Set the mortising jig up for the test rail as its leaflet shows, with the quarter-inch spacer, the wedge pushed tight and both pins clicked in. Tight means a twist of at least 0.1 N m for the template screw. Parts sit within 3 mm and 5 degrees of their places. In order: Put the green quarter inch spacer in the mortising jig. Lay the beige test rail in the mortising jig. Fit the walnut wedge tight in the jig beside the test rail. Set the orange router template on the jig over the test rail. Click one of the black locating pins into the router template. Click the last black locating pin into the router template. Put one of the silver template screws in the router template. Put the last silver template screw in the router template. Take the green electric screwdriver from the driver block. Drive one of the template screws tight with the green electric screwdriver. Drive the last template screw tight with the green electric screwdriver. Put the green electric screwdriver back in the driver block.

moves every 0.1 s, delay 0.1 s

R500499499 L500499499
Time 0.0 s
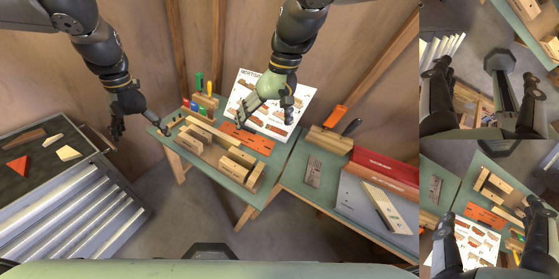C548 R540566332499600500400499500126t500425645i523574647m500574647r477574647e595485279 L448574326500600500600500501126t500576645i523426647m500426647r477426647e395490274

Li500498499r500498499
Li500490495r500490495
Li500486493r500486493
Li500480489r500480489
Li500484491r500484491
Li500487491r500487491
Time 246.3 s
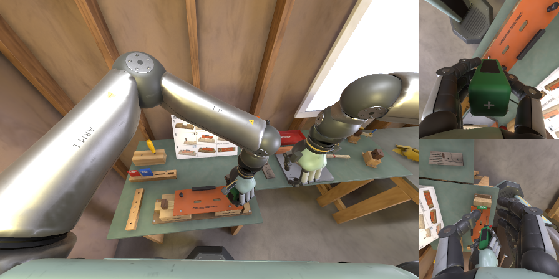C548 R572608312500600500529500404030t500475645i523523646m500523646r477523646e631520273 L524636305488599492441500581036t500527644i523477646m500474646r477476646e468529315

L498504499
hold
hold
hold
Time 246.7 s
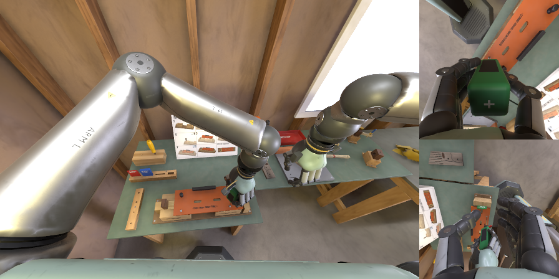C548 R573608313500600500529500404030t500475645i523523646m500523646r477523646e631520274 L524636305488599492440499580036t500528644i523477647m500474646r477477646e468530315

hold
hold
hold
hold
L499505499
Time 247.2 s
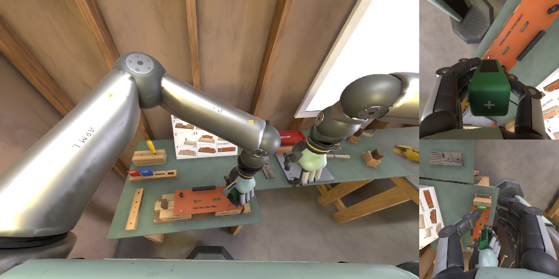C548 R573608313500600500529500404030t500475645i523523646m500523646r477523646e631520273 L524636305488599492439499580036t500528644i523477646m500474646r477477646e468530315

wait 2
L498501499
L498497499
L498493499
L498490499
L498486499
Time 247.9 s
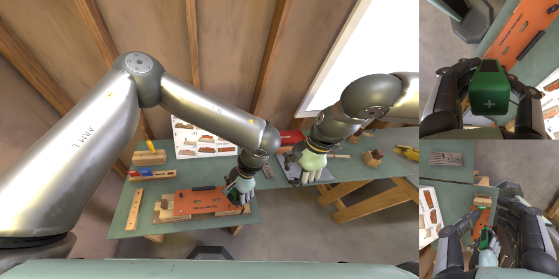C548 R572608312500600500529500404030t500475645i523523646m500523646r477523646e631519273 L524635304488599491440499580036t500528644i523477647m500474647r477477646e467529314

L496482500t500471489r500514496
L487478505501503500500
L476483511501505500500
L465490518500506500500
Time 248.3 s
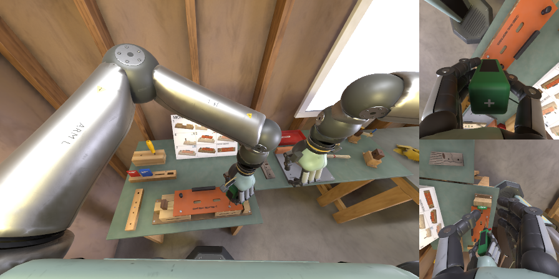C548 R572608312500600500529500404030t500475645i523523646m500523646r477523646e631519272 L523631305488599492441499580036t500528645i523477647m500474647r477476647e464526314

L457493524499506500500e463488503
L453495527500505500500e461490502
L453497526500505500500e461493501
L454498524500506500500e464492498
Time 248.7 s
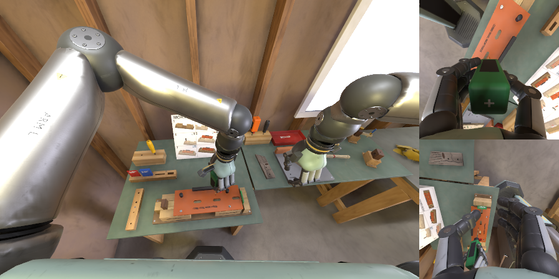C548 R572608312500600500529500404030t500475645i523523646m500523646r477523646e631520273 L505627316487599493448499585036t500527645i523477647m500474647r477476647e448521315

L454497523500506500500
L453497524500505500500
L454499525501505500500
L453500526501506500500
